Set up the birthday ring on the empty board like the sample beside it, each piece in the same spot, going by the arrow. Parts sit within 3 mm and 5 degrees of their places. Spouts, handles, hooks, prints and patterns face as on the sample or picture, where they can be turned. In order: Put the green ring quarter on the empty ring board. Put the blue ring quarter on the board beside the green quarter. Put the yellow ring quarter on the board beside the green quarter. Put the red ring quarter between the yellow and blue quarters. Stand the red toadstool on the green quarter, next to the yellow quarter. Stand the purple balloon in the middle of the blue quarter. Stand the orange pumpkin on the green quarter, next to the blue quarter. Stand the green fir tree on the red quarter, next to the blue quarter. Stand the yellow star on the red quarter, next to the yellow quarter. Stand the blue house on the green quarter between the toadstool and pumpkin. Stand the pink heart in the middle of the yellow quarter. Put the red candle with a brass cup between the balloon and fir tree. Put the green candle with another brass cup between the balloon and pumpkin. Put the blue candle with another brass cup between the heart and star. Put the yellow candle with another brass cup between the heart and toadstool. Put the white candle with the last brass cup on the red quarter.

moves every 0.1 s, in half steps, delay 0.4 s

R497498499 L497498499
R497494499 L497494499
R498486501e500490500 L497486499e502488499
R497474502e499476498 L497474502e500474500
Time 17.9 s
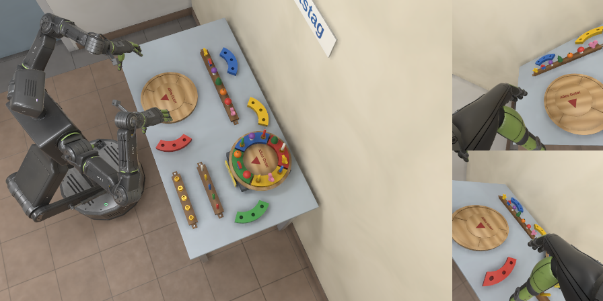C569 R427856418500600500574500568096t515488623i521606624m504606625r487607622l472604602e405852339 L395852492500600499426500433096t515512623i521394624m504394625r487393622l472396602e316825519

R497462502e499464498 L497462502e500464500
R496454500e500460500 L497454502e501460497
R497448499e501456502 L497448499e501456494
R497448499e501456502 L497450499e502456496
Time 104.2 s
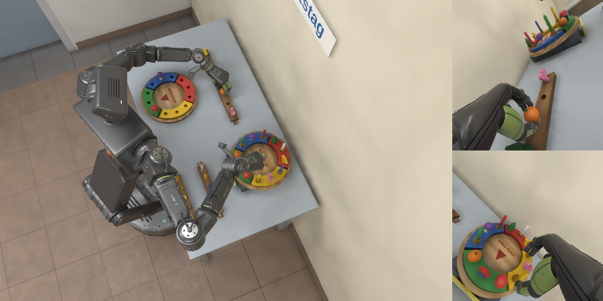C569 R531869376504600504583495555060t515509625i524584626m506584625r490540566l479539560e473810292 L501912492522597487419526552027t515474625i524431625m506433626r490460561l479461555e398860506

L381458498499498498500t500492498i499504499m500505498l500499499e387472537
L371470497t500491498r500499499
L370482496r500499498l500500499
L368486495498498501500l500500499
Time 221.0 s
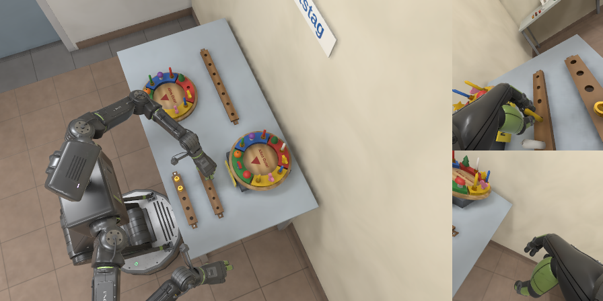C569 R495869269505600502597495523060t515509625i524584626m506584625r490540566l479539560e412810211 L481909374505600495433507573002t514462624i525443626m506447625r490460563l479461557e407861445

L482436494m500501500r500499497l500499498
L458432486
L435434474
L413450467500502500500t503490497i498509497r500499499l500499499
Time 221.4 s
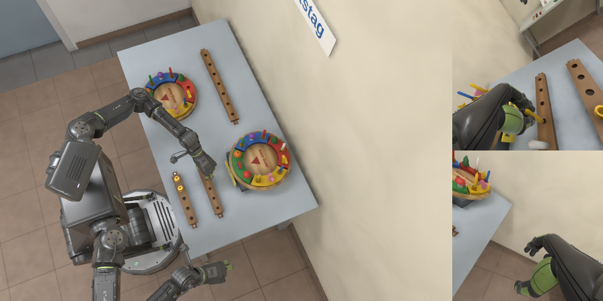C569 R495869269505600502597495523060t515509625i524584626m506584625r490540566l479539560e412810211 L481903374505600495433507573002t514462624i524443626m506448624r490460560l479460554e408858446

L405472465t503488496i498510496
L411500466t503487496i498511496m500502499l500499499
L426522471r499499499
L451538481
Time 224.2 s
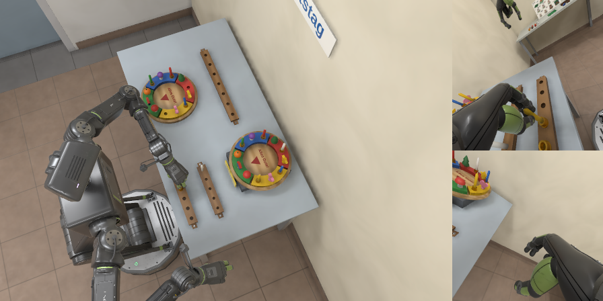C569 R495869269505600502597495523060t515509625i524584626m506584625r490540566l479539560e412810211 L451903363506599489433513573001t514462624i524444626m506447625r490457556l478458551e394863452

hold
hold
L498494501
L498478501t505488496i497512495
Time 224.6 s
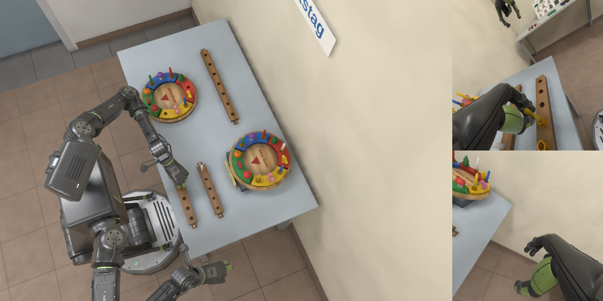C569 R495869269505600502597495523060t515509625i524584626m506584625r490540566l479539560e412810211 L451905362506599489433513573001t514462624i524444626m506447625r490457556l478458551e393864452

L500464500
L498454504
L496444517500502500500
L496436535500504500500
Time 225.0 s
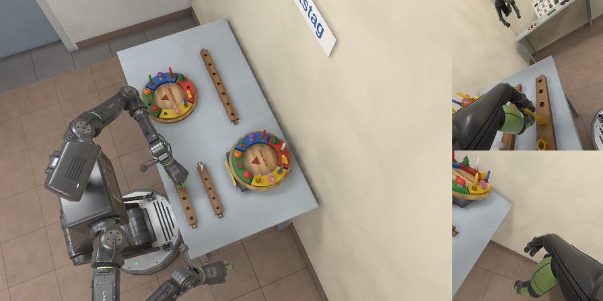C569 R495869269505600502597495523060t515509625i524584626m506584625r490540566l479539560e412810211 L451904363506599489433512573001t514461624i525444626m506447625r490457556l478458551e393864452

L495436569500510500500
L494444600501514502500
L490458621499516503500
L487470628498518501500
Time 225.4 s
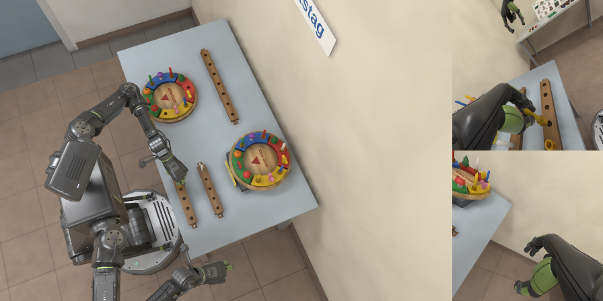C569 R495869269505600502597495523060t515509625i524584626m506584625r490540566l479539560e412810211 L451894365506599489434512574001t515462624i525444626m506447625r490457556l478458551e395859453

L484480630500518500500
L477486627500518500500
L472490626501518502500
L468492628501520502500
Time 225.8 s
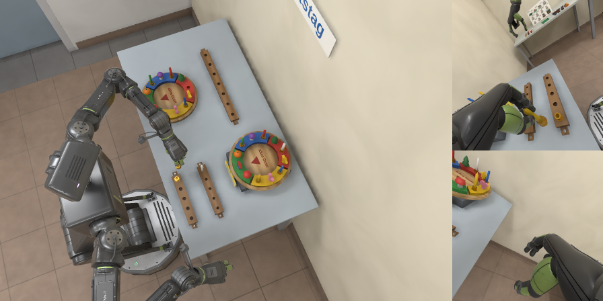C569 R495869269505600502597495523060t515509625i524584626m506584625r490540566l479539560e412810211 L450883387504599489442511581001t515462624i525444626m506447625r490457556l478458551e383846464

L463492626501520502500
L458494622500518500500
L453502621501518502500e468480501
L450510618501518502500
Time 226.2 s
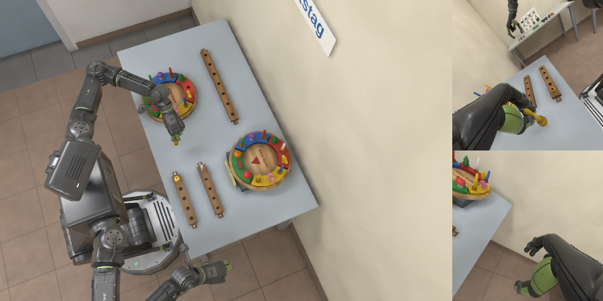C569 R495869269505600502597495523060t515509625i524584626m506584625r490540566l479539560e412810211 L445880415503599489453511588001t515462624i525444626m506447625r490457556l478458551e366840468

L455520606501516502500
L462532583501514502500
L472540557503510501500
L483544537503506501500
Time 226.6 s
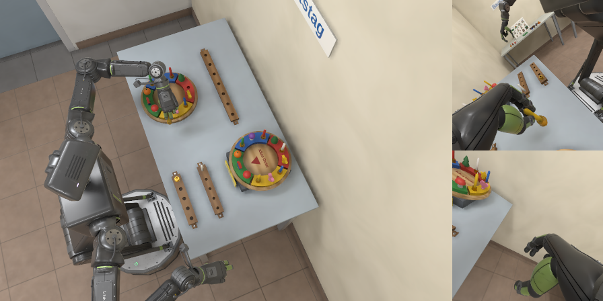C569 R495869269505600502597495523060t515509625i524584626m506584625r490540566l479539560e412810211 L436880442501599489465511593001t515462624i525444626m506447625r490457556l478458551e357836469

L492540517501504502500
L496532505
L498526501
L498518501
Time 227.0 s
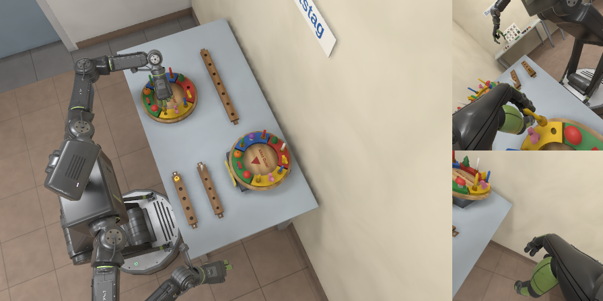C569 R495869269505600502597495523060t515509625i524584626m506584625r490540566l479539560e412809211 L429887459500599489473511596001t515462624i525444626m506447625r490457556l478458551e355836469

L499508498
hold
L499498498
hold
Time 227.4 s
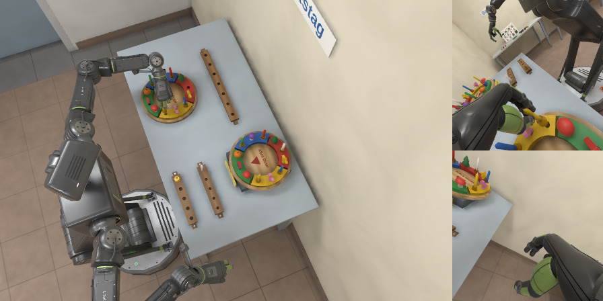C569 R495869269505600502597495523060t515509625i524584626m506584625r490540566l479539560e412809211 L428894461499599489474511596001t515462624i525444626m506447625r490457556l478458551e356838468

hold
hold
hold
L499498498
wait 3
L500500500t506487496
L502502499503500501500
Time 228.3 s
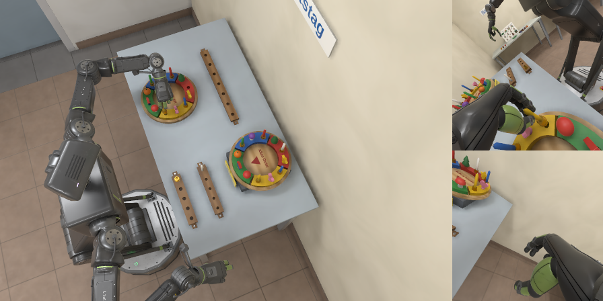C569 R495869269505600502597495523060t515509625i524584626m506584625r490540566l479539560e412809211 L428895460499599489474511596001t515462624i525444626m506447625r490457556l478458551e357838468

L502504499
L502506499502500499500
L499508498t504491497i497509496m500500499
L497510499
L498510501
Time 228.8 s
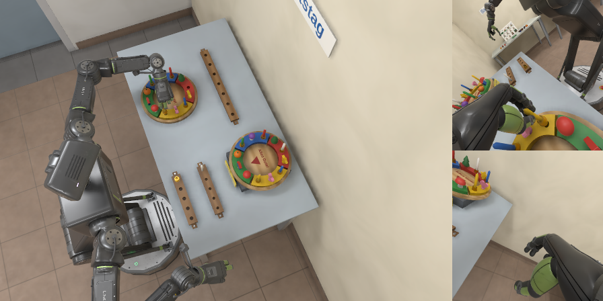C569 R495869269505600502597495523060t515509625i524584626m506584625r490540566l479539560e412809211 L429896460499599490474509596001t515461625i525444626m506447625r490457556l478458551e357839468

L500510500m501500500
L499498498t503490497i498511496
Li498512496
hold
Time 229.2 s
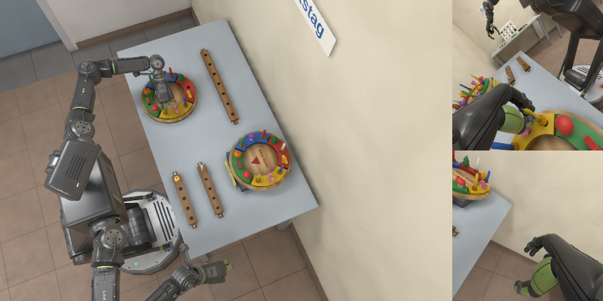C569 R495869269505600502597495523060t515509625i524584626m506584625r490540566l479539560e412809211 L429898460500600490474509596002t516462624i524443626m506447624r490457556l478458551e357839468

hold
hold
hold
hold
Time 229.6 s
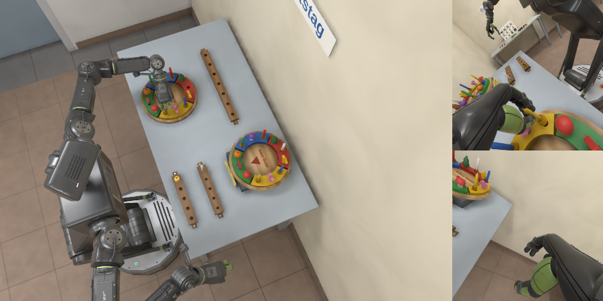C569 R495869269505600502597495523060t515509625i524584626m506584625r490540566l479539560e412809211 L429898460500600490474509596002t516462624i525443626m507447624r490457556l478458551e357839468

L500492500t504489496m500501500
L500486500
Lt504488496
Li496512495
hold
